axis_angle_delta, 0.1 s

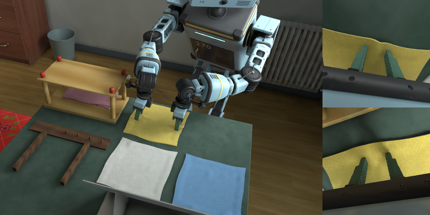R 701 -103 17, 4 -16 -99, -98 -21 0, 39. L 658 85 16, 2 -3 -100, 98 21 1, 37. Base. Camera 1614 472 981, -68 -34 -65, -50 86 7

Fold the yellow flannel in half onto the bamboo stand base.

right position: 0.1 0.0 -0.4; rotation: -0.64 0.75 -0.15 0.3; gripper: 3.7
left position: 0.2 0.0 -0.4; rotation: 0.55 -0.83 0.07 0.2; gripper: 3.8
base: 0.0 0.0 0.0
